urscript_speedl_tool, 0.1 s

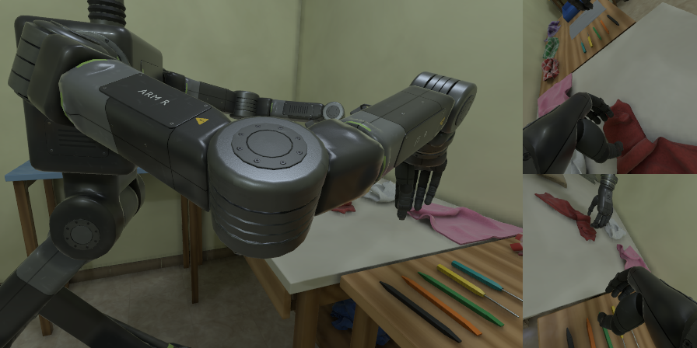R 272 197 520, 0 100 0, 42 0 91, 37, tips 15 21 124, 21 73 125, 4 73 125, -12 73 122, -28 75 109. L 247 269 893, -10 98 18, -44 -21 87, 47, tips 15 -16 124, 21 -77 126, 4 -78 125, -13 -79 121, -27 -80 110. Base. Camera 1139, 1 26 96, 100 -4 0

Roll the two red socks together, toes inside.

speedl(in_tool([0.000, 0.000, 0.000, 0.00, 0.00, 0.00]), a=5) # right
rq_move(156) # right
set_thumb([0.000, 0.000, 0.000]) # right
set_index([0.000, 0.000, 0.000]) # right
set_middle([0.000, 0.000, 0.000]) # right
set_ring([0.000, 0.000, 0.000]) # right
set_little([0.000, 0.000, 0.000]) # right
speedl(in_tool([-0.001, -0.092, 0.002, 0.13, 0.01, 0.00]), a=5) # left
rq_move(116) # left
set_thumb([0.000, 0.000, 0.000]) # left
set_index([0.000, 0.000, 0.000]) # left
set_middle([0.000, 0.000, 0.000]) # left
set_ring([0.000, 0.000, 0.000]) # left
set_little([0.000, 0.000, 0.000]) # left
set_base([0.000, 0.000, 0.00])
